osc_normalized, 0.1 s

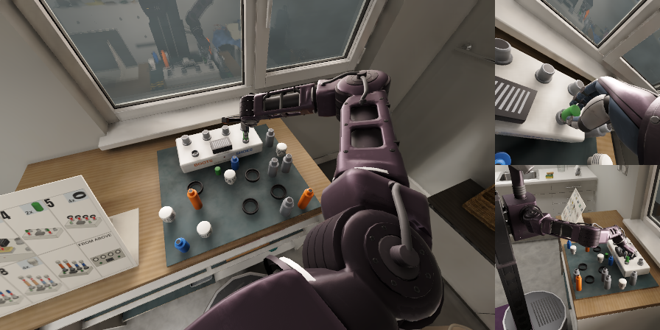R 557 -370 115, 1 1 -100, 80 -60 0, 15, tips 12 23 105, 20 51 106, 5 51 105, -9 35 47, -18 35 43. Base. Head -37 51. Camera 132 -57 589, 49 -37 -79, -60 -80 0

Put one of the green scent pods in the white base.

[-0.001, 0.000, -0.022, 0.000, 0.000, 0.000, 0.99, 0.000, 0.000, 0.000, 0.000, 0.000, 0.000, 0.000, 0.000, 0.000, 0.000, 0.000, 0.000, 0.000, 0.000, 0.000, 0.000, 0.000, 0.000, 0.000, 0.000]
